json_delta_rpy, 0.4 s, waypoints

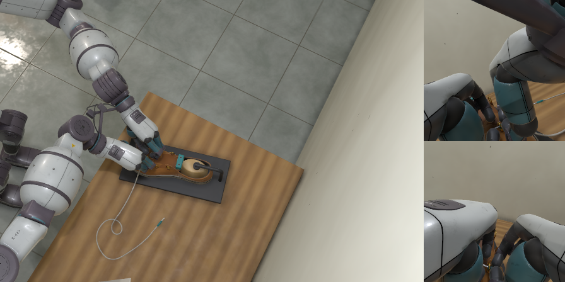R 712 -57 70, 39 16 -91, 85 -45 29, 0, tips 25 46 133, 28 66 136, 9 56 79. L 724 -31 72, 32 -41 -86, -81 35 -47, 3, tips 24 -41 133, 27 -75 135, 8 -55 93. Base. Camera 935 -516 1613, -2 35 -94, 98 19 5

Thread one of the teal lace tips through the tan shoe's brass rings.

{"right": {"position": {"x": 0.1, "y": 1.0, "z": 0.1}, "rotation": {"roll": 0.4, "pitch": -0.1, "yaw": 0.4}, "thumb": {"thumb_x": 1.6, "thumb_y": 6.6, "thumb_z": -3.0}, "index": {"index_x": 1.0, "index_y": -6.5, "index_z": -4.0}, "middle": {"middle_x": 0.0, "middle_y": -0.4, "middle_z": 0.0}}, "left": {"position": {"x": -0.1, "y": -0.2, "z": -0.2}, "rotation": {"roll": 0.3, "pitch": -0.1, "yaw": 0.2}, "thumb": {"thumb_x": -0.1, "thumb_y": 0.1, "thumb_z": 0.1}, "index": {"index_x": -0.1, "index_y": -0.2, "index_z": 0.1}, "middle": {"middle_x": 0.0, "middle_y": 0.0, "middle_z": 0.6}}}
